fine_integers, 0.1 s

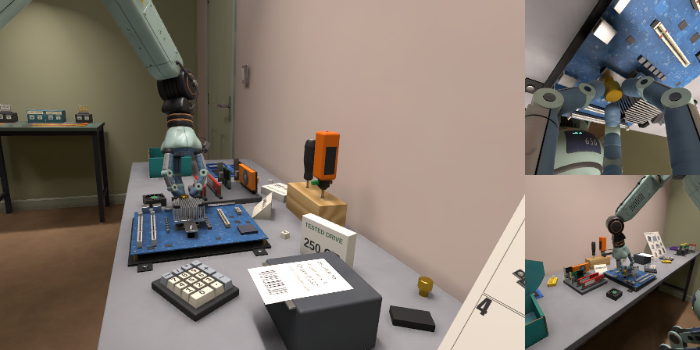R 361 200 76, 0 -35 -94, 19 -92 34, 22, tips 0 -18 146, 18 9 146, -16 9 146. Base. Camera 293 -525 303, 33 91 -25, 94 -33 4
36149,20011,7606,27751,2632,-501,2165,0,-1792,14646,1783,910,14636,-1605,926,14586,0,0,0

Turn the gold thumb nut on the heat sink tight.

36153,20004,7608,26385,9231,-1670,2343,0,-1992,14646,1777,913,14620,-1705,1026,14586,6,7,0
